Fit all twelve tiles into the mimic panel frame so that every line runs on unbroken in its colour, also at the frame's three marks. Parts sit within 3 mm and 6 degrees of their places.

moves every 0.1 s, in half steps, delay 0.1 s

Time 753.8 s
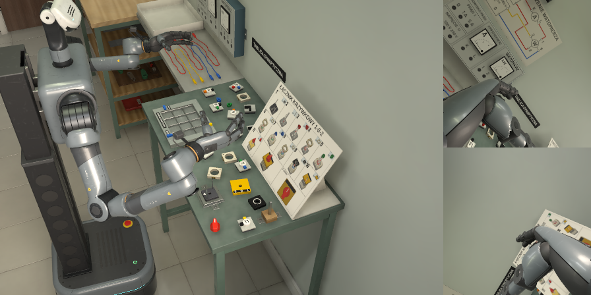C542 R495729548514484598599504486096t517487622i529606624m506607625r482607621e400797517 L451754701574487434434505425096t517513622i529394624m506393625r482393621e314782703

hold
R500496500 L500496500
R500484500e500484500 L500484500e500484500
R500468500e499468502 L500468500e501468498
R500456500e500456500 L498456499e500456500
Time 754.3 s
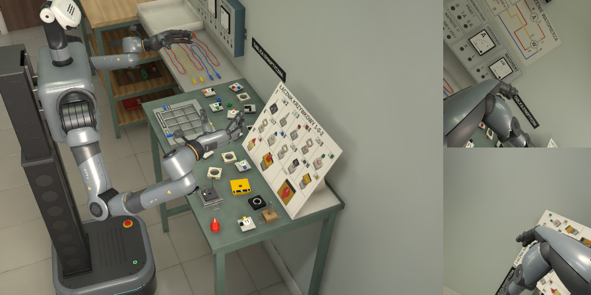C542 R495725548514484598599504486096t517487622i529606624m506607625r482607621e400794517 L451750701574487434434505425096t517513622i529394624m506393625r482393621e314778704

R500448500e504454495 L498448499e500452504
R500448500e504454495 L500448500e500454504
R500456500e501458498 L502456501e500458500
R500460500e500460500 L500460500e500460500
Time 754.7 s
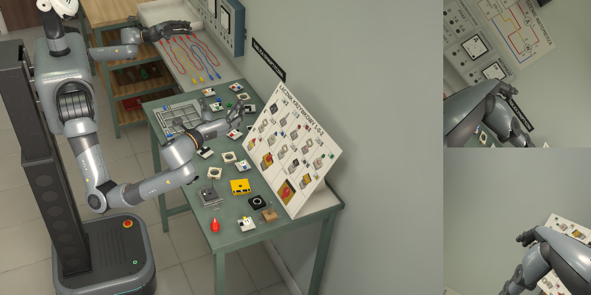C542 R495714548514484598599504486096t517487622i529606624m506607625r482607621e401784516 L451739702574487434434505425096t517513622i529394624m506393625r482393621e314768704

R500462500e499462502 L500462500e500460500
R498460499e500460500 L500460500e500460500
R500460500e497460501 L500462500e501460498
R500464500e497460503 L500464500e500462496
